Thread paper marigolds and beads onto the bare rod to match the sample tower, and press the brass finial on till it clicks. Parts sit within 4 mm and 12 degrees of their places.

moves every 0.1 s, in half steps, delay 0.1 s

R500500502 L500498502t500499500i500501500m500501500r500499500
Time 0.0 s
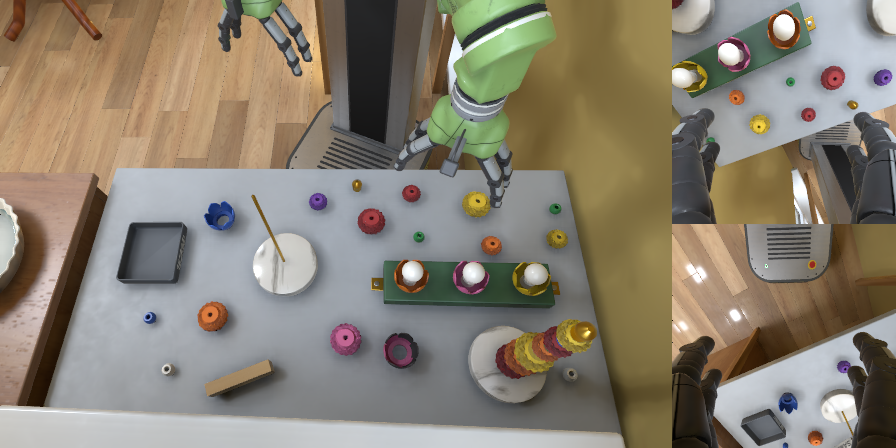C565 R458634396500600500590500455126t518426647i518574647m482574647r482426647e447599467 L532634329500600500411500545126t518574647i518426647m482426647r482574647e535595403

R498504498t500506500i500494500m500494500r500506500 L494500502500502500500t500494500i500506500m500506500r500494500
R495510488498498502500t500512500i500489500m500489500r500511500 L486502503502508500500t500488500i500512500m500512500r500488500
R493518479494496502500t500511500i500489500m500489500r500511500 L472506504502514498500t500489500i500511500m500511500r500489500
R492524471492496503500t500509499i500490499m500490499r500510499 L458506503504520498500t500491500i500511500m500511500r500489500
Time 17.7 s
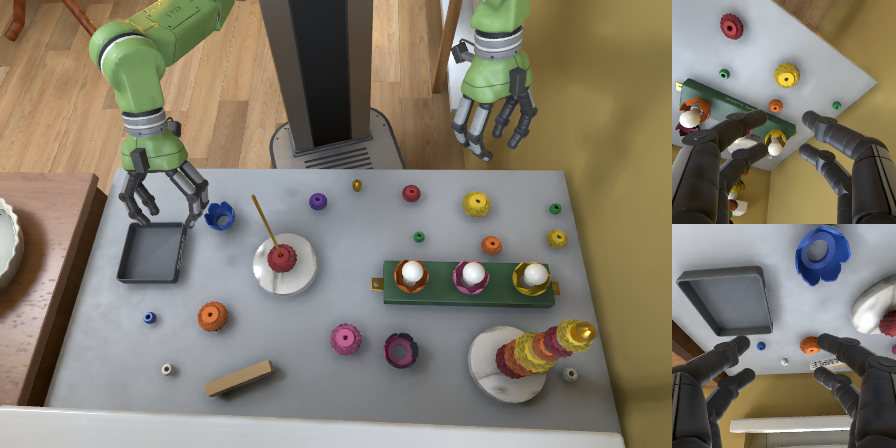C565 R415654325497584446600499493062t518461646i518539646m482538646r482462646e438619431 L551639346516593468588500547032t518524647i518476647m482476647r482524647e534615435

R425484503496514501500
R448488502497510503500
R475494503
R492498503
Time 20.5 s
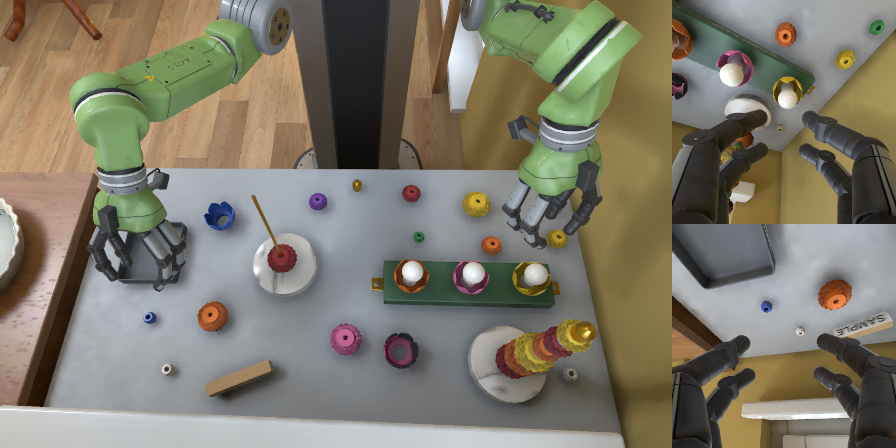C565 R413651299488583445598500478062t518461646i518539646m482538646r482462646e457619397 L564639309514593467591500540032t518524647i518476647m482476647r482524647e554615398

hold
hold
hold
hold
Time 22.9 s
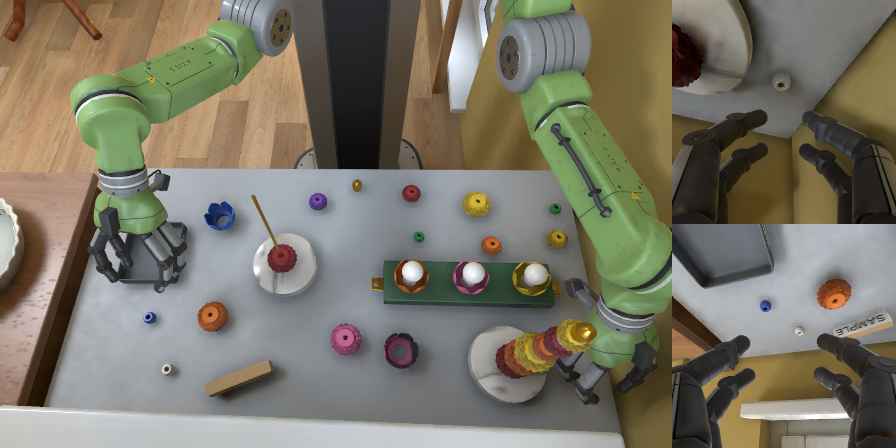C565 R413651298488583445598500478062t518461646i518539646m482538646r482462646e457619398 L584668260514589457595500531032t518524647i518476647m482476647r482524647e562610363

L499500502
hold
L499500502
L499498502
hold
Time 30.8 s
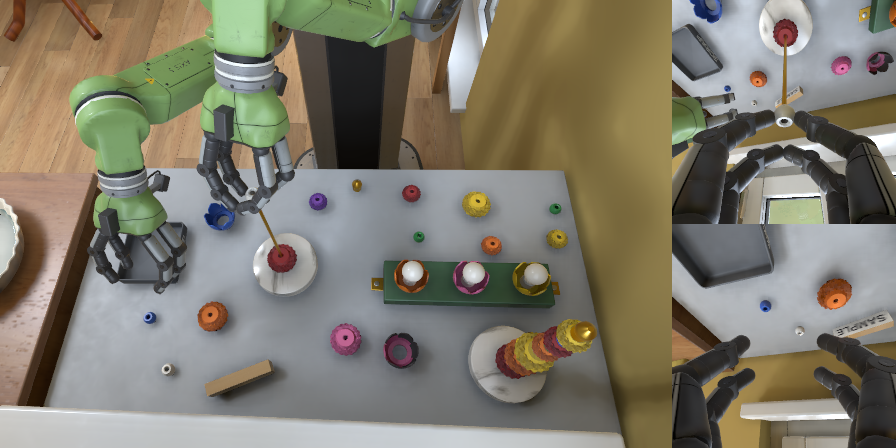C565 R413652298488583445598500478062t518461646i518539646m482538646r482462646e457619397 L462614310482589458593500462015t518516646i518484647m482493643r482507644e521600381

L504582508477500509500
L505590507481500507500
L503592505488500505500
L502596504
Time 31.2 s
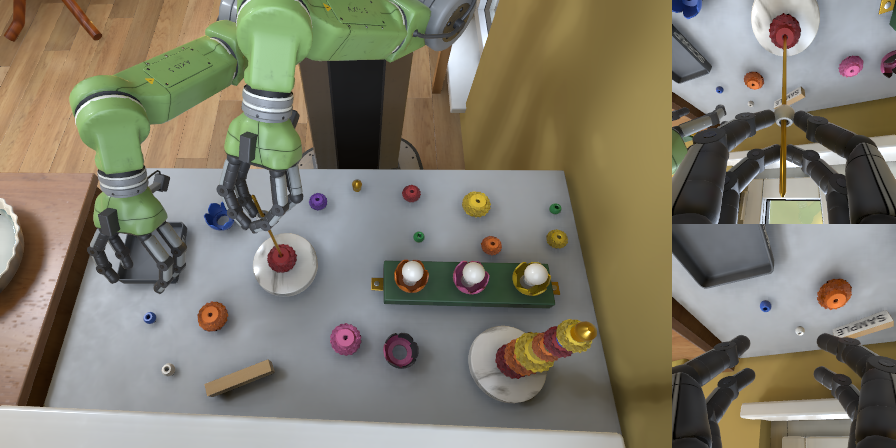C565 R413652298488583445598500478062t518461646i518539646m482538646r482462646e457619397 L462632310478581446593500462015t518515646i518484647m482493643r482507644e529612390

L502598504
L502598501
L502594501
L503578503t500494498m500502499r500498499
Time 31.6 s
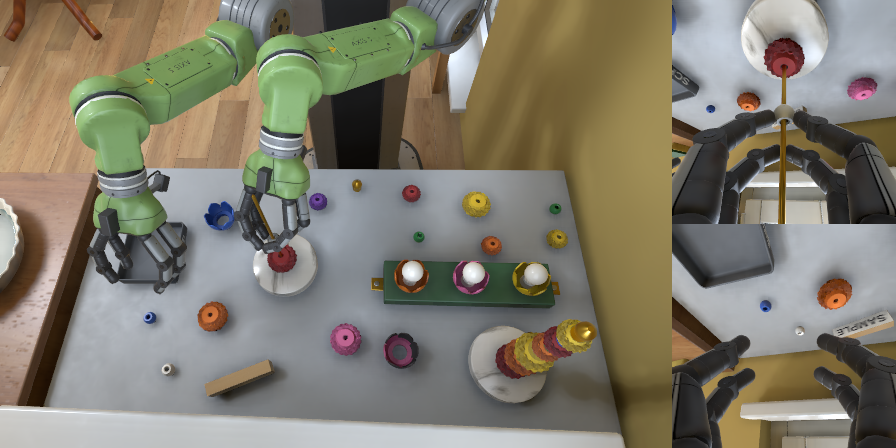C565 R413652298488583445598500478062t518461646i518539646m482538646r482462646e457619397 L462652310478580444593500462011t518513646i518486646m482493643r482507644e533618394

L502558504i500505499m500503499r500497499
L503532503
Lt500498500
Lt500497499i500501501
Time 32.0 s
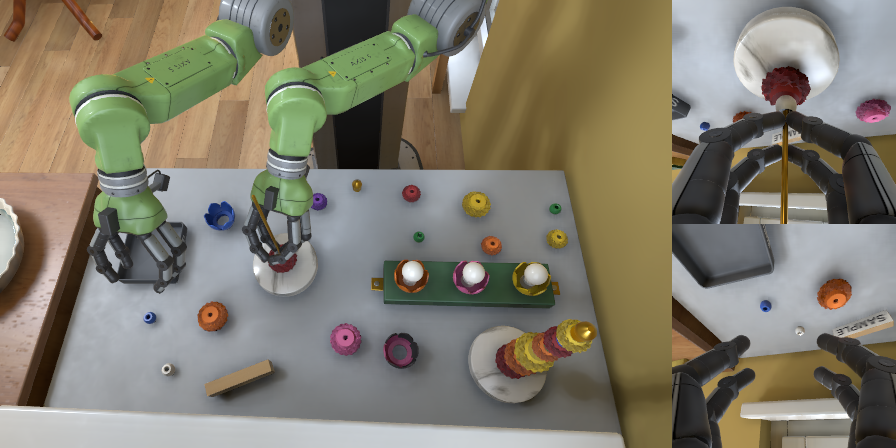C565 R413651298488583445598500478062t518461646i518539646m482538646r482462646e457619397 L462662310477579444593500462000t518509644i518493643m482493643r482507644e535620395

Li500502501r500497499
Lt500496499m500503499
L504514501
hold
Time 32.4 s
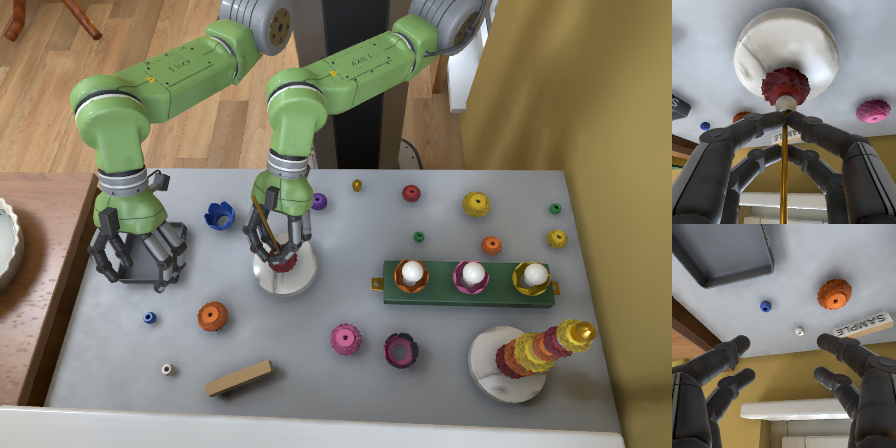C565 R413652298488583445598500478062t518461646i518539646m482538646r482462646e457619397 L462662310477579444593500462000t518509645i518493643m482493644r482506644e535620395

Lr500496499
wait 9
L504502501500498500500t500498499i500501500m500502499r500498499
L503492503500496500500t500499500i500501500m500501500r500499500
R500498503 L502490501t500501500i500499500m500499500r500501500
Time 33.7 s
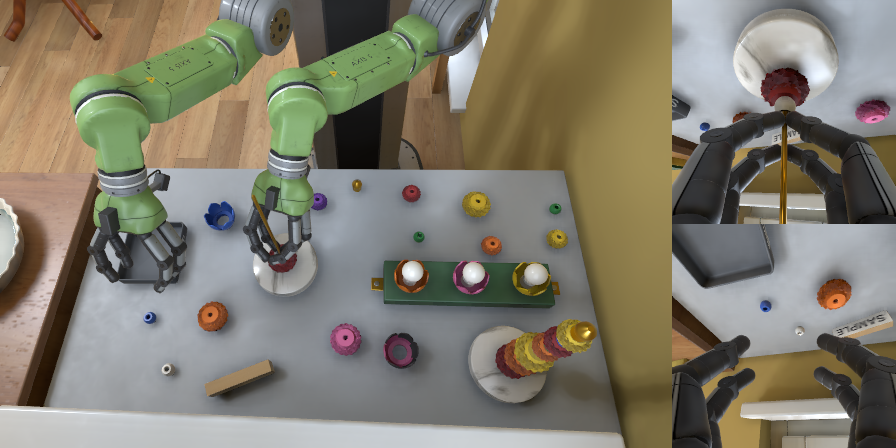C565 R413651298488583445598500478062t518461646i518539646m482538646r482462646e457619397 L462662310477579444593500463000t518508645i518493644m482493644r482506644e535620395

L500490500500496500500t500502500i500499499m500498500r500502500
L502490501t500503500i500498499m500497500r500503500
Lt500503500i500498500m500497500r500503500
L503494503498498499500t500510501i500490502m500490501r500511501
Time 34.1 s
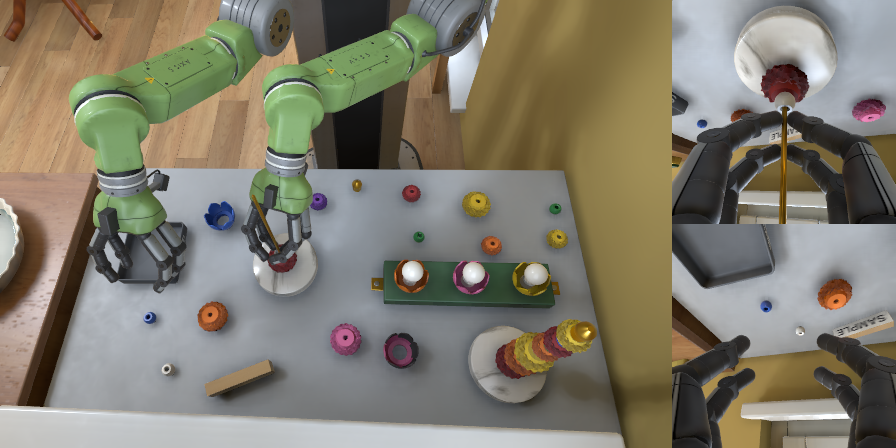C565 R413652298488583445598500478062t518461646i518539646m482538646r482462646e457619397 L462661310479580443594500465004t518510645i518491644m482491644r482508644e534620395

L502496504498496499500t500511501i500488502m500488502r500513502
L507494519t500509501i500489502m500489502r500512502
R503500500 L516492537
R512508495 L528488563
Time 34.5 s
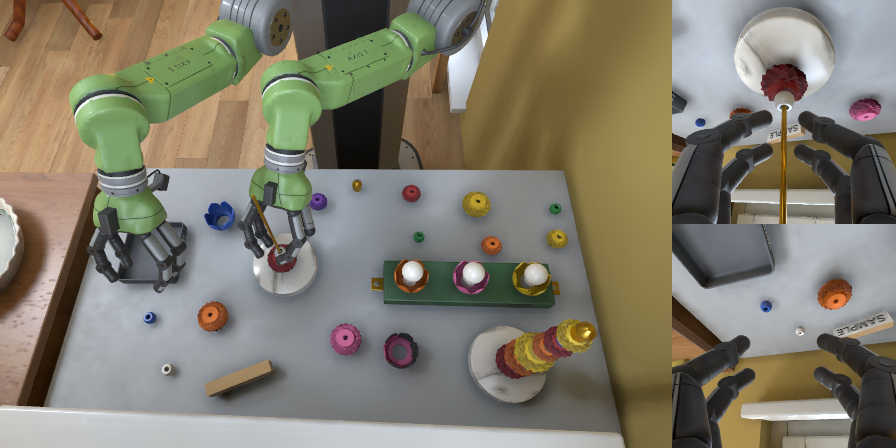C565 R413651298488583445598500478062t518461646i518539646m482538646r482462646e457619397 L462660311480579443594499467023t518521646i518481645m482481645r482518646e535620396

R527516486499502502500 L538488582500498500500t500501500r500502500
R543532473496504502500 L556490576500490500500m500499500
R555542465494506501500 L570494556500480500500i500499500
R563550459494506501500 L582502532500470500500
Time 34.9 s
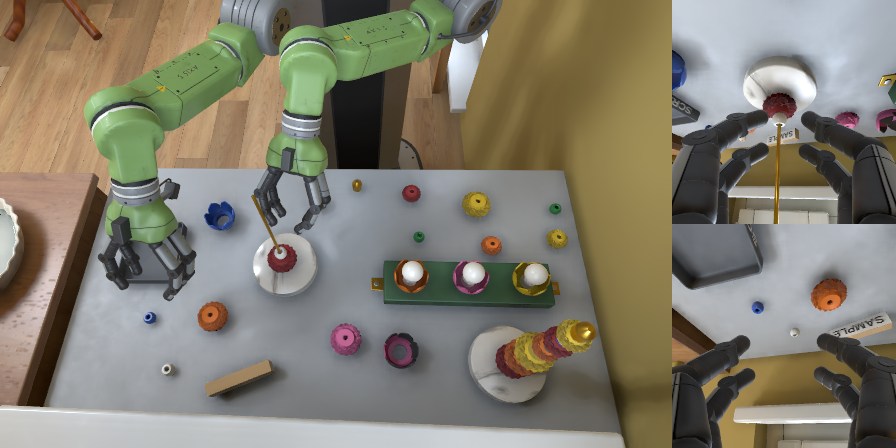C565 R416654296487583445597501477062t518461646i518539646m482538646r482462646e457620398 L469658324481579442595500468030t518523646i518477646m482477646r482523646e544622405

R562548458494506500500e497506500 L588506514500464500500e539508525
R551540467 L593508505500460500500
R535528477497502500500 L596508504501460498500
R519512490 L596508507501460498500
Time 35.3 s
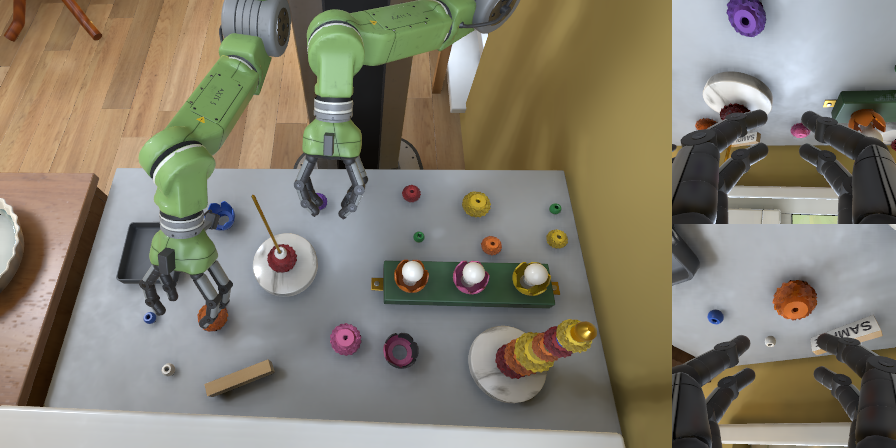C565 R429665287484581443596500473062t518461646i518539646m482538646r482462646e457622397 L488659330495579439600500492031t518524646i518476646m482477646r482524646e554623411

L596508507500460500500
R502498501 L594506506500460500500
L593506507498460499500
L593508507500460497500
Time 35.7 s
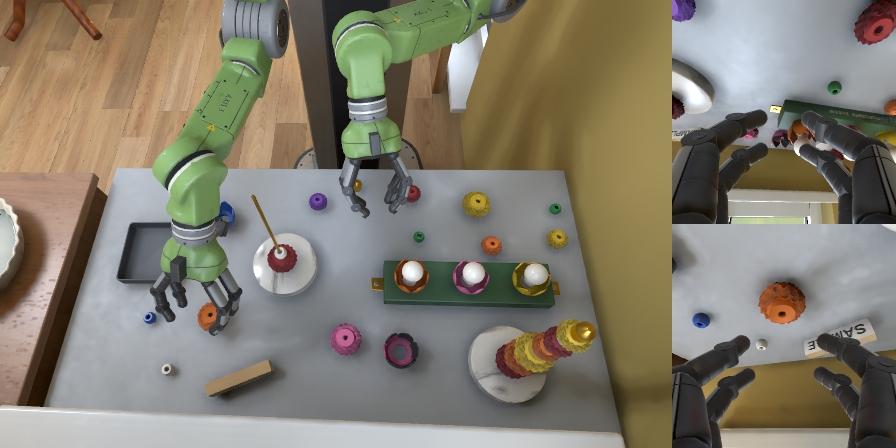C565 R431667286483580443596500472062t518461646i518539646m482538646r482462646e456622397 L508660331511580441598501519031t518524646i518476646m482476646r482524646e560622417

L593510507501460498500
L591508506500460500500
L593506507498460499500
L593506507500460497500
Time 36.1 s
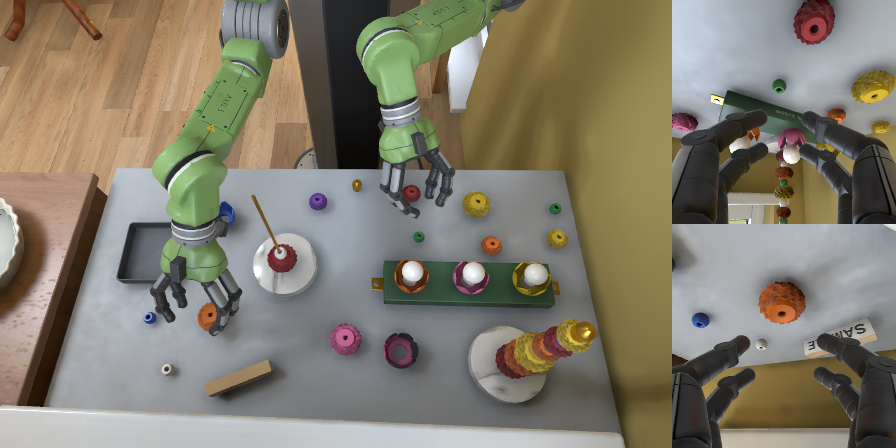C565 R431667285484580443596500473062t518461646i518539646m482538646r482462646e456622397 L527662333527580446589501546031t518524646i518476646m482476646r482524646e563621421

L593506507501460498500
L593508507500460500500
L591506506500462500500
L590506508500462497500
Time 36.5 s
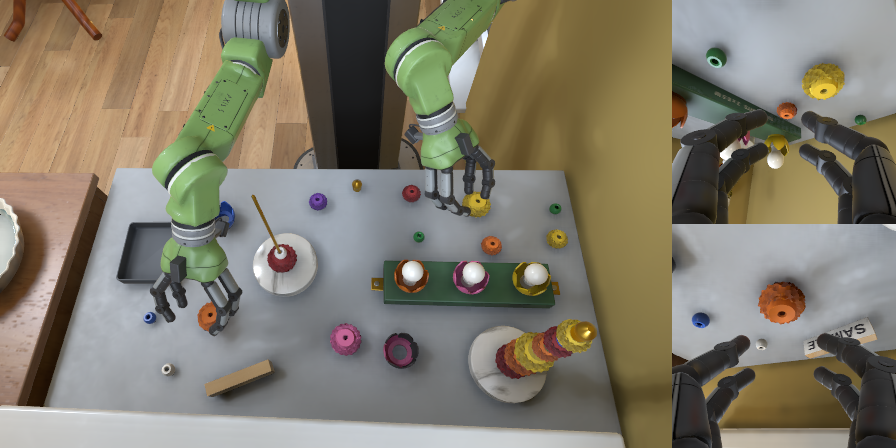C565 R431667285484580443596500473062t518461646i518539646m482538646r482462646e456622397 L547663334541580456573500569031t518524646i518476646m482476646r482524646e563620426

L590506508500460497500
L593508507498460499500
L591506506500460500500
L591506506500460500500
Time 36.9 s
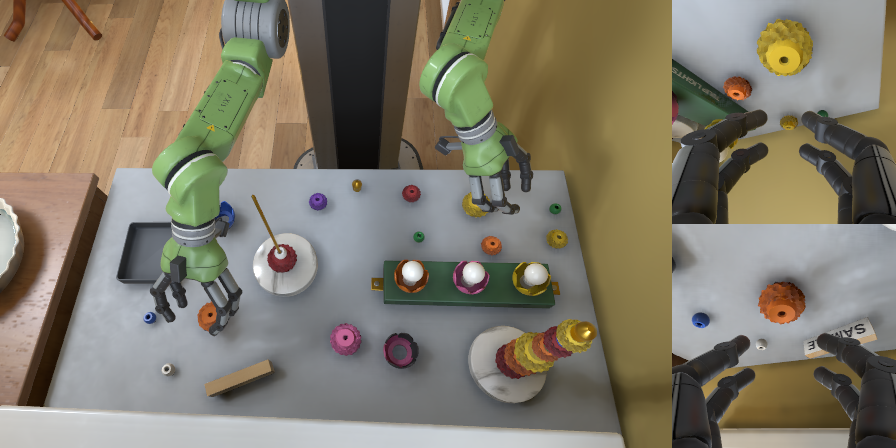C565 R431667285484580443596500473062t518461646i518539646m482538646r482462646e456622397 L566665336552580469551500586031t518524646i518476646m482476646r482524646e559620428

L591506506500462500500
L589506506500464497500
L583506507500466497500
L566504506500472497500
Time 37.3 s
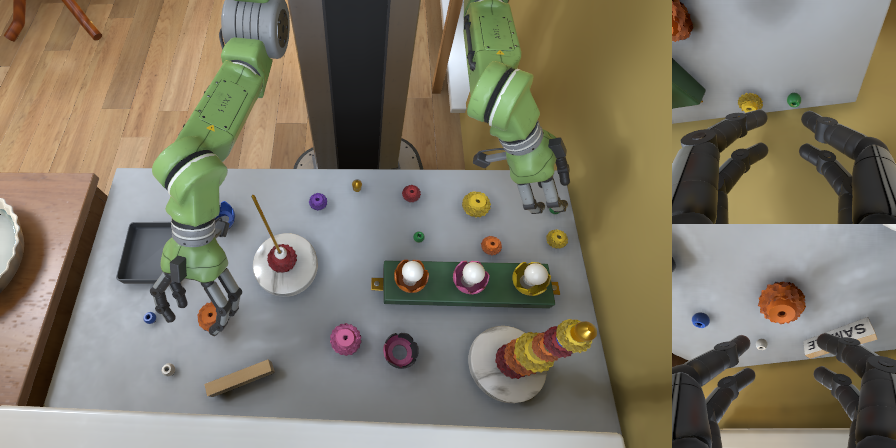C565 R431667285484580443596500473062t518461646i518539646m482538646r482462646e456622397 L585667338558580485526500597031t518524646i518476646m482476646r482524646e554621424

L544502503500480500500
L523500501500490500500
hold
hold
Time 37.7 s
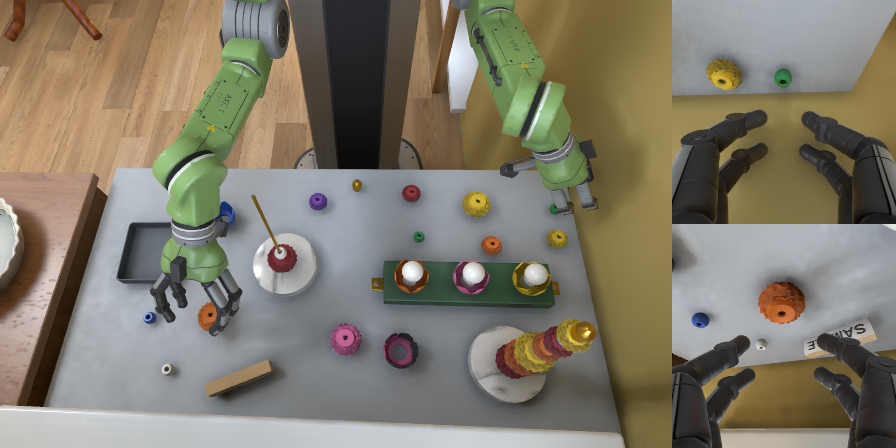C565 R431667285484580443596500473062t518461646i518539646m482538646r482462646e456622397 L595667339559580494511500599031t518524646i518476646m482476646r482524646e553621420

hold
hold
hold
L497500500
hold
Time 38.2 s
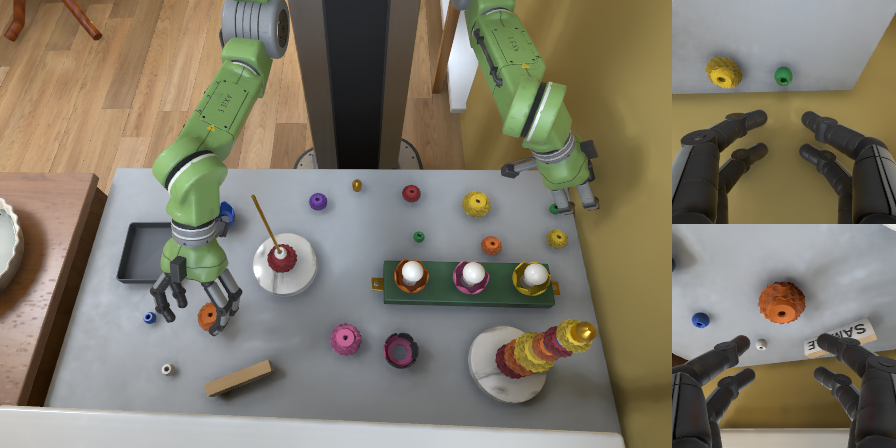C565 R431667285484580443596500473062t518461646i518539646m482538646r482462646e456622397 L595667339560580494511500599031t518524646i518476646m482476646r482524646e553621420

hold
hold
R500512503t500501500i500498500m500498500r500502500
R500526503t500505500i500493500m500493500r500507500
R499542504t500502500i500498500m500498500r500502500
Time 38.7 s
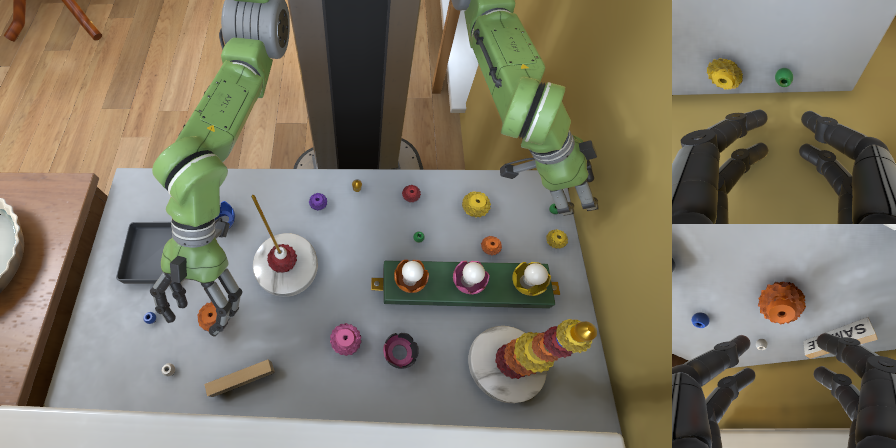C565 R431667285483580443596500473062t518461646i518539646m482538646r482462646e456622397 L595667339560580494511500599031t518524646i518476646m482476646r482524646e553621420

R500548503497500500500t500503500i500496500m500496500r500504500
R500546503t500501500i500501500m500502500r500498500
R500534503t500501500
R499518502t500499500
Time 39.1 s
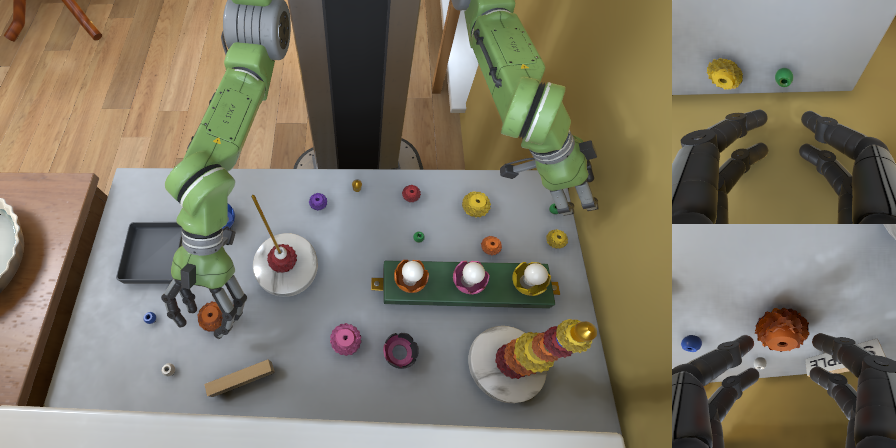C565 R431676286483580442596500473054t518464646i518535646m482534646r482466646e456624398 L595667339560580494511500599031t518524646i518476646m482476646r482524646e553621420

R500506503
hold
hold
R500498500500498500500t500503500i500498500m500497500r500503500
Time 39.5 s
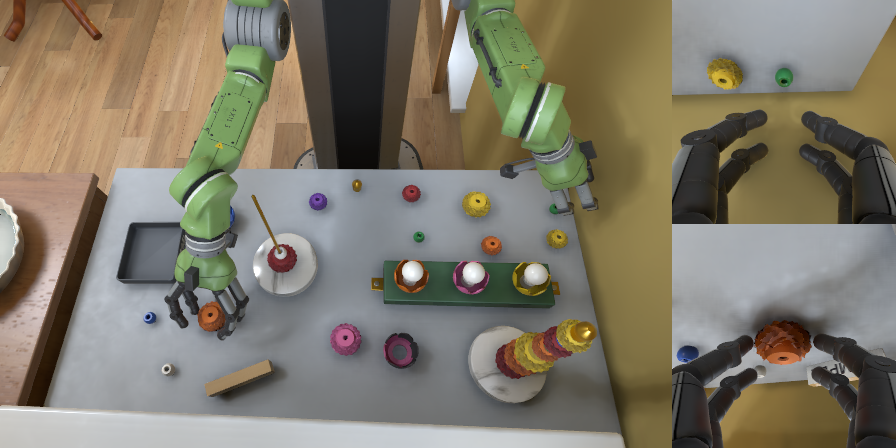C565 R431679286483580442596500473056t518464646i518536646m482536646r482464646e457624398 L595667339560580494511500599031t518524646i518476646m482476646r482524646e553621420

Rt500508500i500492500m500492500r500508500
R499498502500496500500t500512500i500488500m500488500r500512500
Rt500512500i500489500m500489500r500511500
R500498503500496500500t500499500i500501500m500489500r500511500
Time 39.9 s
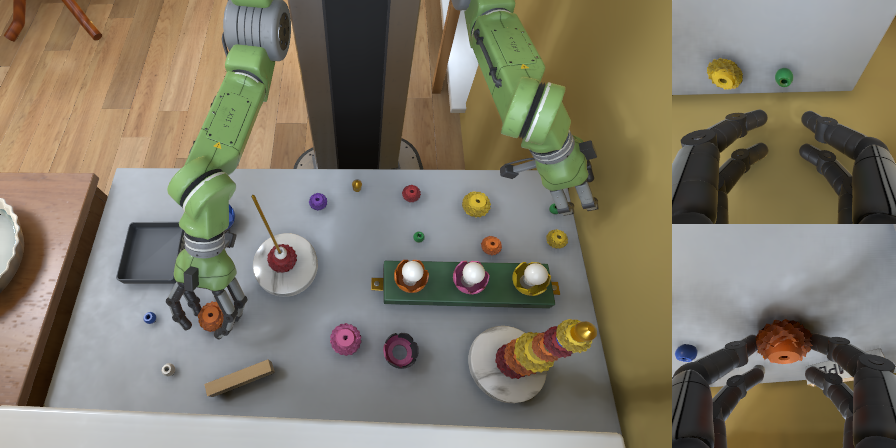C565 R431679286485580442597500475042t518472647i518530647m482527646r482473646e457624397 L595667339560580494511500599031t518524646i518476646m482476646r482524646e553621420

R502496501t500503498i500494498m500498499r500502499
R502482501t500507498i500487497m500495498r500505498
R500460500t500512497i500483496m500492497r500508497
R503434500i500485496
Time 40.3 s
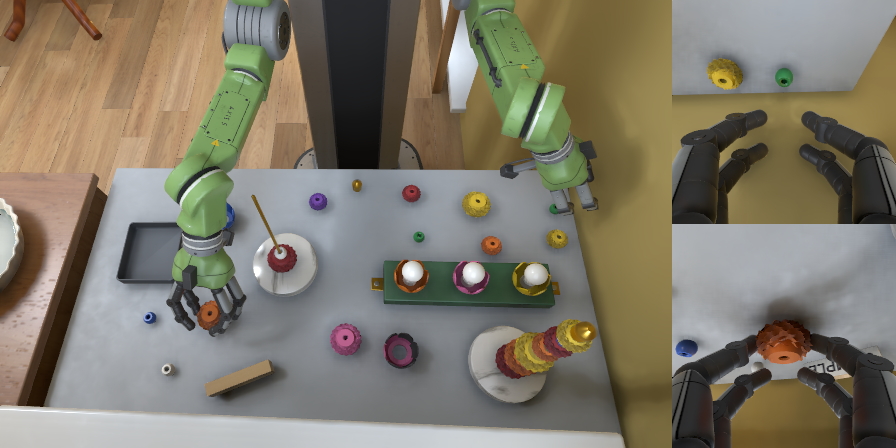C565 R431677286485580442597500476041t518472647i518529646m482520645r482480645e457624398 L595667339560580494511500599031t518524646i518476646m482476646r482524646e553621420

R507412495500504500500t500514497i500483496m500493498r500507498
R513400487499508502500
R517394480499510502500
R522394477499512502500
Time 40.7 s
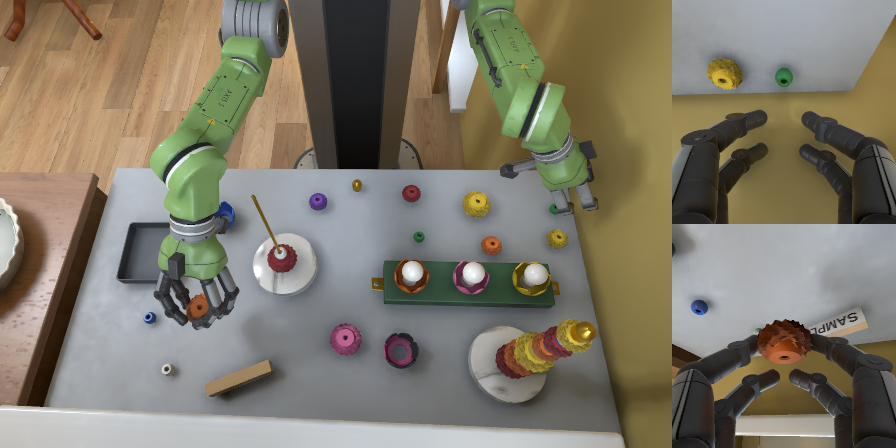C565 R433659284483579441596500472040t518473647i518529646m482512643r482488643e456622396 L595667339560580494511500599031t518524646i518476646m482476646r482524646e553621420

R525394474497514500500
R523394472498514499500
R522392474498514499500
R524394478499514502500
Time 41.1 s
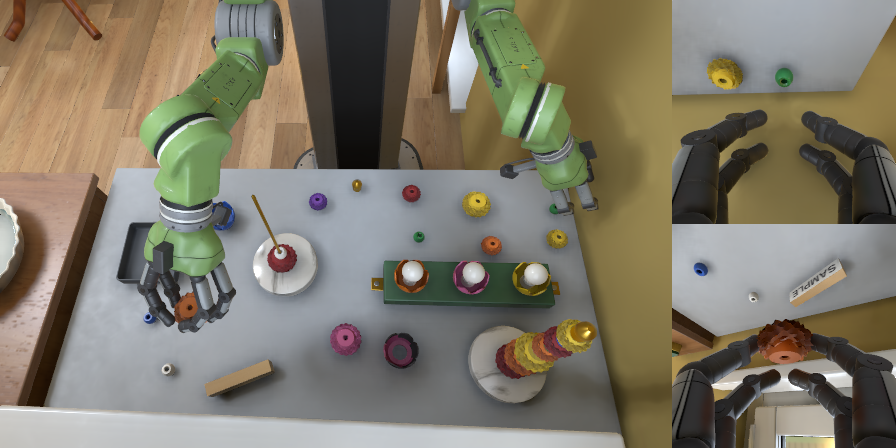C565 R437637279477578442593500464040t518473647i518529646m482511643r482489643e456618388 L595667339560580494511500599031t518524646i518476646m482476646r482524646e553621420

R528396485499512502500
R536396501500508500500
R540404523
R546424551501498498500
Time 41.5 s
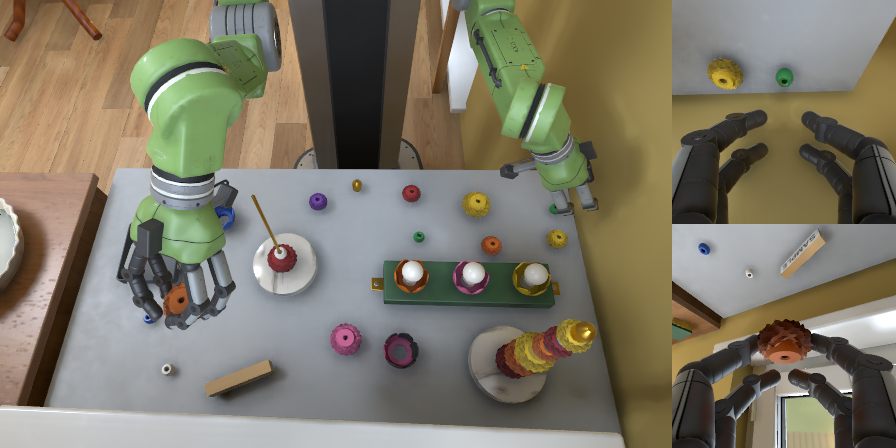C565 R444616277473578443590500457040t518473647i518529646m482511643r482489643e457611377 L595667339560580494511500599031t518524646i518476646m482476646r482524646e553621420

R551444574503492500500
R549466591503486500500
R547482597503484500500
R544492597504482498500
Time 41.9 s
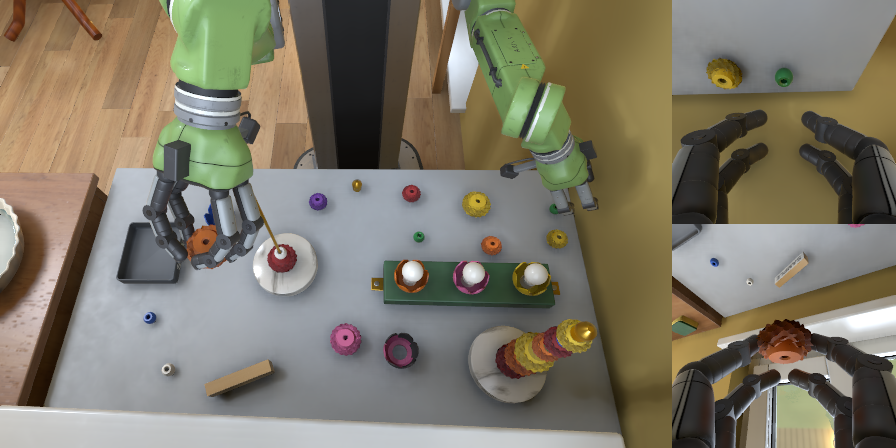C565 R454606292477578442593500463040t518473647i518529646m482511643r482489643e458607383 L595667339560580494511500599031t518524646i518476646m482476646r482524646e553621420

R541494589504484498500
R532498571506488500500
R523498550504490501500
R511500527503494500500
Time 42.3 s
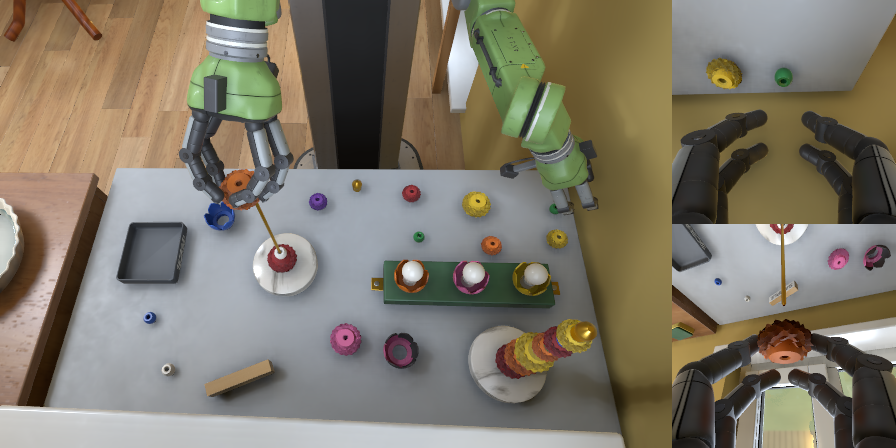C565 R461605307483579442596500471040t518473647i518529646m482511643r482489643e455607398 L595667339560580494511500599031t518524646i518476646m482476646r482524646e553621420

hold
hold
hold
hold
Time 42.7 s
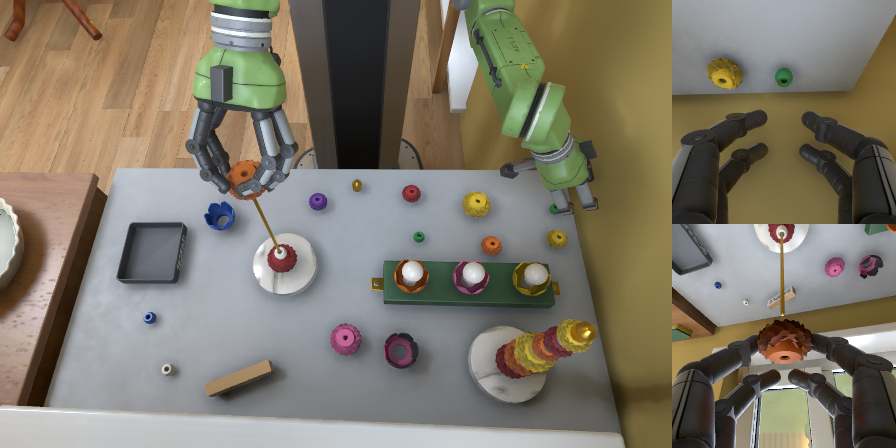C565 R462605310484580442597500474040t518473647i518529646m482511643r482489643e454607400 L595667339560580494511500599031t518524646i518476646m482476646r482524646e553621420

hold
R499514502
R497530500
R497534500
R499532502
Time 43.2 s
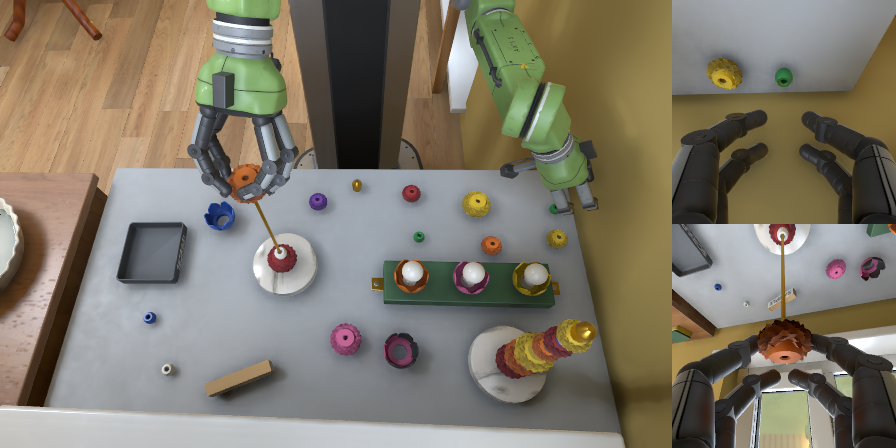C565 R462608310484580442597500474040t518473647i518529646m482511643r482489643e454608401 L595667339560580494511500599031t518524646i518476646m482476646r482524646e553621420

R499544502
R499558502
R502572501
R500580503e488522539 L499500502e500498500
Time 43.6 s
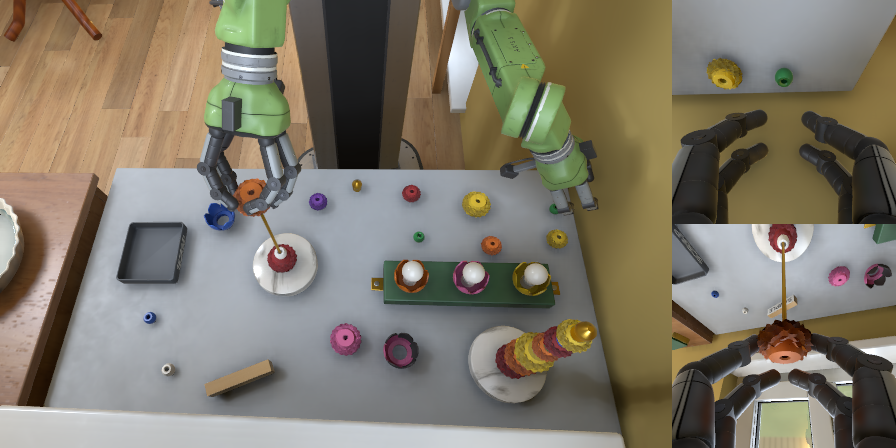C565 R462617310484580442596500474040t518473647i518529646m482511643r482489643e453613405 L595667339560580494511500599031t518524646i518476646m482476646r482524646e553621420

R500586503 L499504502498504499500
R500588503 L499510502498510499500
R500586503 L497520500500516500500
R500586503 L498528499500520500500
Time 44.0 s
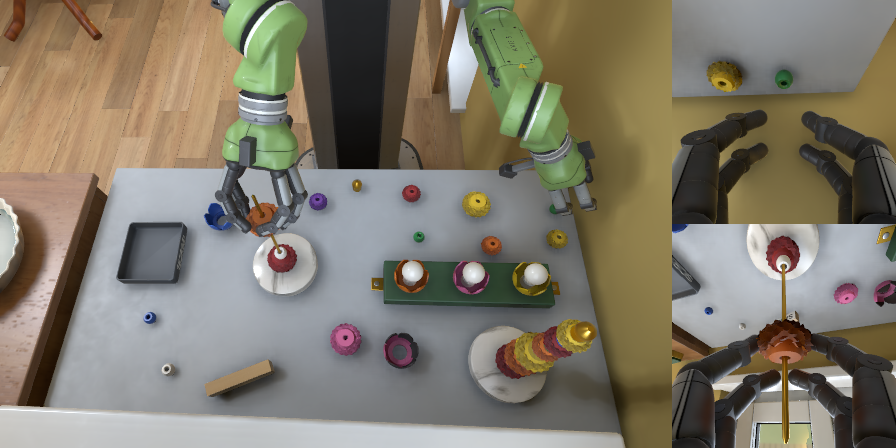C565 R462634310484580442596500474040t518473647i518529646m482511643r482489643e450618412 L595668339560580491514500599031t518524646i518476646m482476646r482524646e553621421

R499586502 L498536499500518500500
R499584502 L497540500500516500500
R499572502 L497538500
R502554501 L499532502
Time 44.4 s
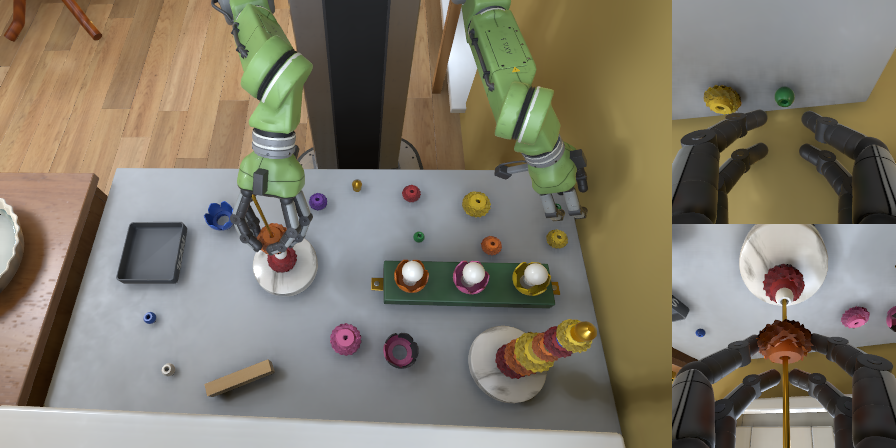C565 R462652310484580442596500474040t518473647i518529646m482511643r482489643e449620417 L595675338558580485526500597031t518524646i518476646m482476646r482524646e553622425

R502528501 L500518500
R502510501 L500506500
R499500502
hold
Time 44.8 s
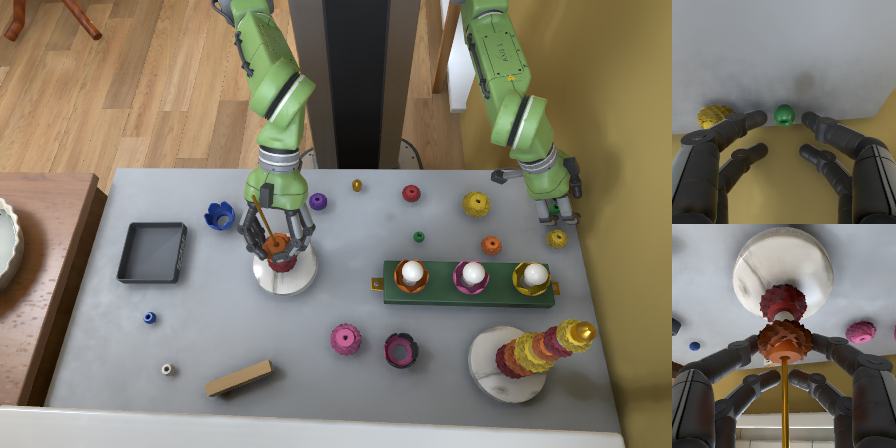C565 R462660310484580442596500474040t518473647i518529646m482511643r482489643e448621419 L595680338558580484527500596031t518524646i518476646m482476646r482524646e552622425

Rt500509497i500486497 Lt500498500i500502500m500502500r500498500
R500500500500498500500t500503499i500495499 Lt500493500i500507500m500507500r500492500
R500500500500496500500t500499500i500501500m500501500r500499500 Lt500489500i500511500m500511500r500489500
Rt500499500m500502500r500498500 Lt500490500i500511500m500510500r500489500
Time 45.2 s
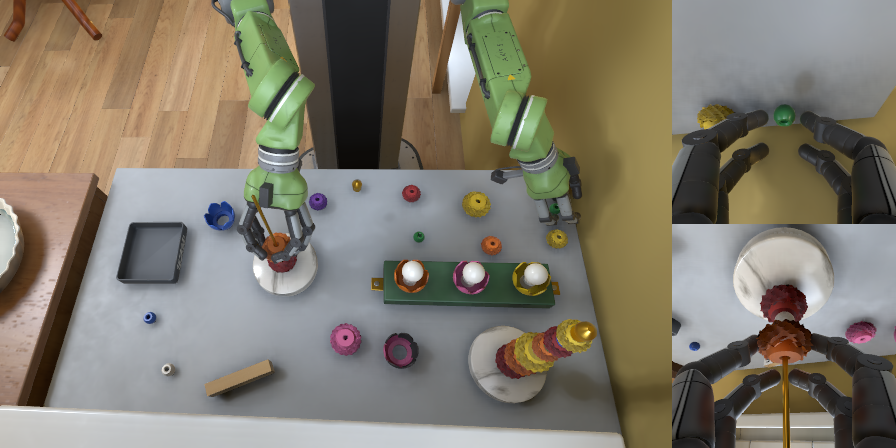C565 R462660310484580442597500474041t518473647i518529647m482511643r482489643e448621419 L594680338558580484527500596026t518521646i518478646m482479646r482522646e552622425

R500498503500498500500t500499500i500502500m500503500r500497500 Lt500498500i500504499m500504499r500495499
R500500503500496500500t500498500i500502500m500503500r500497500 L502500501500502500500t500496497i500509496m500506497r500494497
R502500504t500495500i500505500m500508502r500492502 L502500501500504500500t500495497r500495497
R504496517t500492500i500509500m500518503r500482503 Lt500491497i500511496m500507498r500493497
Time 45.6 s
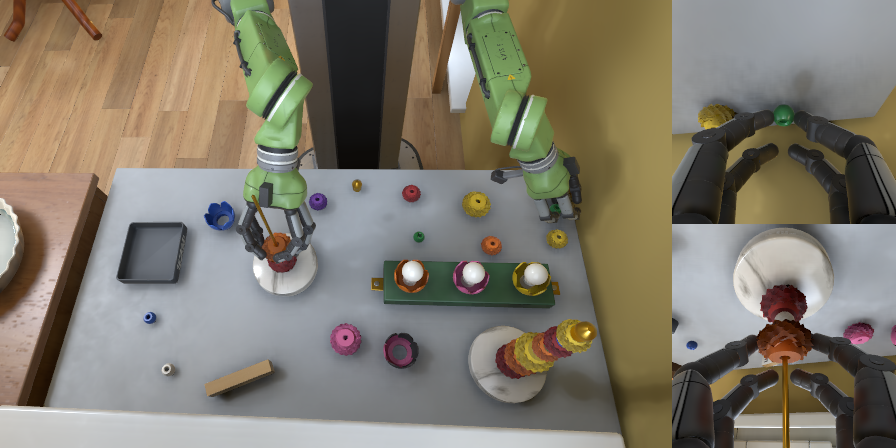C565 R462660310486580442597500477045t518470647i518532647m482514643r482486643e448621419 L595680338558580483528500596017t518516647i518484646m482488645r482511645e552622425

R510492537t500495500i500506500m500518503r500482503 L500500500498504499500i500510497
R517490564i500502500m500514502r500486502
R523486579i500498500 L499496502r500498500
R531480565497498500500 L499482502500502500500
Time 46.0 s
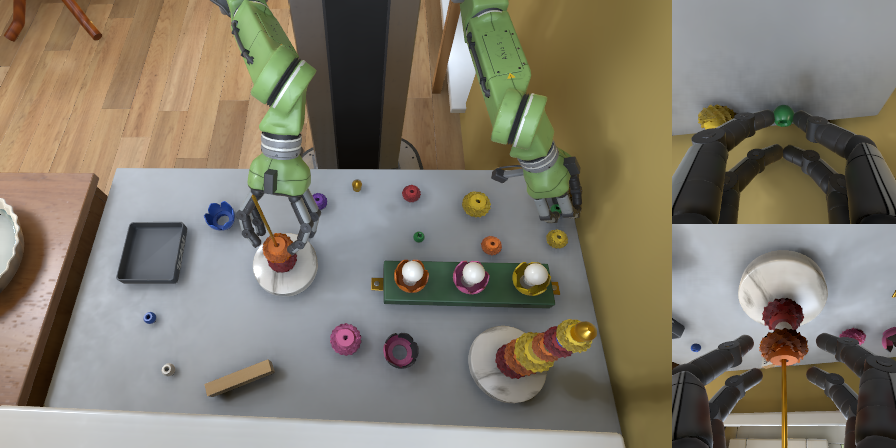C565 R464658317486580442597500477058t518464647i518538647m482532646r482468646e444619425 L595680338558580482530500595016t518515646i518484646m482493644r482507643e552622426

R540474539494496501500i500498500m500502500r500498500 L497462500
R555464499490492502500e472494487 L488438498499504502500e501498506
R567456467487490503500e502510442 L474424494500510503500
R570450441487490503500 L448428488502520501500
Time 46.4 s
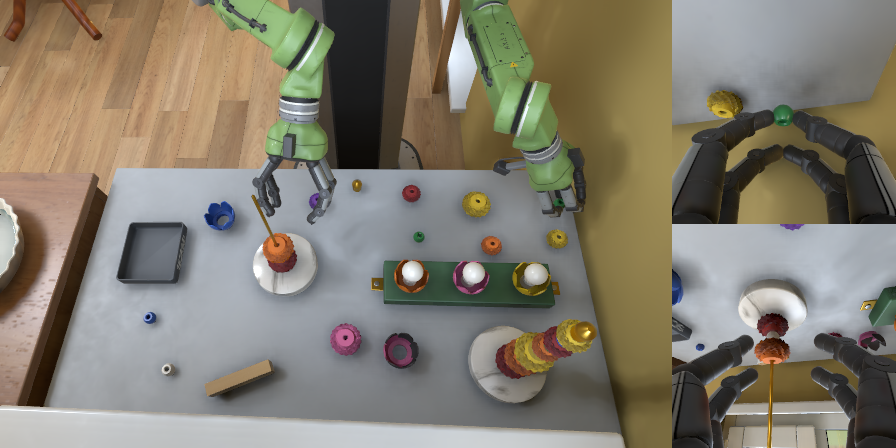C565 R471654327487578439598500479056t518464647i518537647m482535646r482465646e433615425 L594675338557580481531500595015t518515646i518483647m482493644r482507644e552622427

R566452427492494501500 L425438484503528503500
R543462411500502500500 L408444483503532503500
R518472398510510498500 L403446482502534504500t500493498i500512496
R492484389519516495500 L402446480502536504500
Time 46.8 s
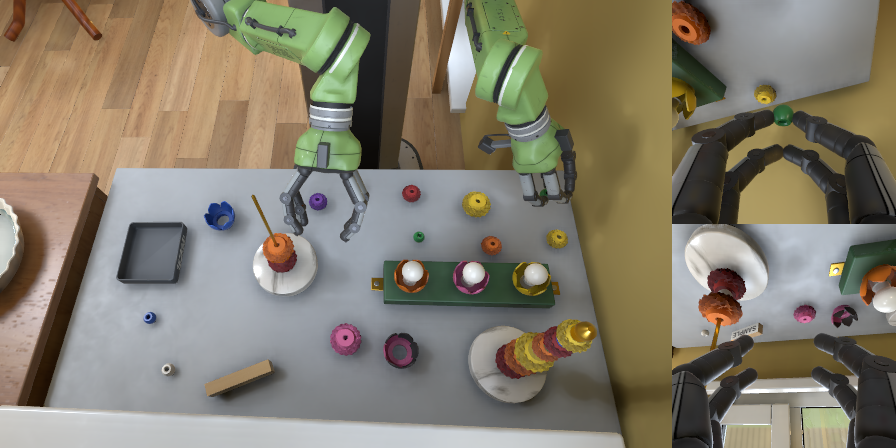C565 R485644311489574433599500484056t518464647i518536647m482536646r482464646e444620409 L579659335552581471548500588015t518515646i518483647m482493644r482507644e555620429

R472494388524520494500 L402446480503536503500
R456498390525522492500 L400446482503536503500
R445498397525520492500 L399444481503536503500
R434492408519510493500 L399444481505536504500
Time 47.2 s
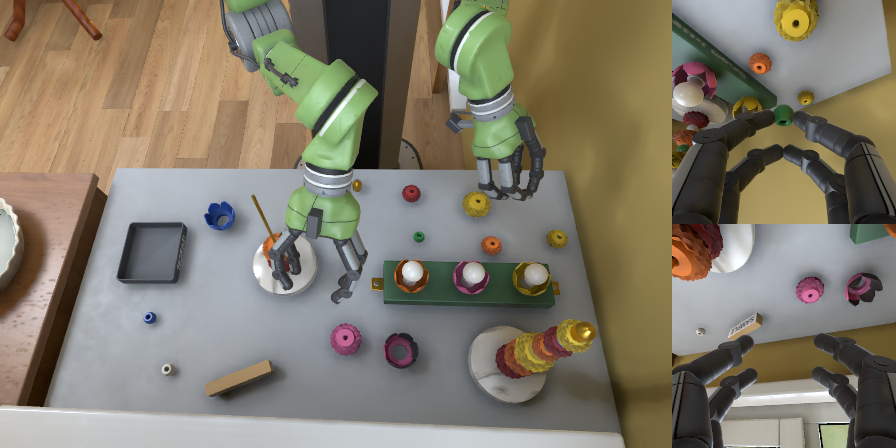C565 R480643289484583447596500471056t518464647i518536647m482536646r482464646e460620386 L559648331542582461569500573015t518515647i518484647m482493644r482507644e558618425

R421486423511502496500 L399444481505536504500
R407482449501490498500 L399446483503536503500e479496451
R398482475496484502500 L398444485502536504500e473494448
R392494501490484502500 L398444485503536503500e466488448
